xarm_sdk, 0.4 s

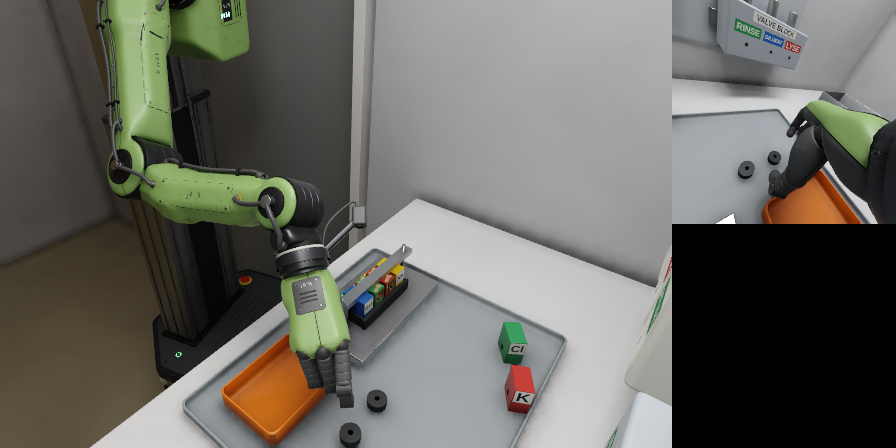R 590 -509 79, 29 -5 -96, 45 -88 18, 37, tips 16 9 118, 15 80 113, 7 43 74, -10 40 66. Camera 712 -829 537, -33 76 -56, 92 39 0
arm.set_servo_cartesian([590.2, -508.8, 79.5, 169.5, -13.6, 29.4])
arm.set_gripper_position(332)
arm.move_thumb(15.6, 9.4, 118.3)
arm.move_index(15.3, 80.4, 113.0)
arm.move_middle(6.6, 43.4, 73.7)
arm.move_ring(-9.9, 40.0, 65.8)

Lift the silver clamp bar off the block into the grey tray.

arm.set_servo_cartesian([581.3, -446.2, 111.5, 163.1, -5.1, 48.3])
arm.set_gripper_position(156)
arm.move_thumb(16.9, 23.7, 106.3)
arm.move_index(16.9, 70.2, 107.4)
arm.move_middle(6.6, 43.4, 73.8)
arm.move_ring(-9.9, 40.0, 65.9)
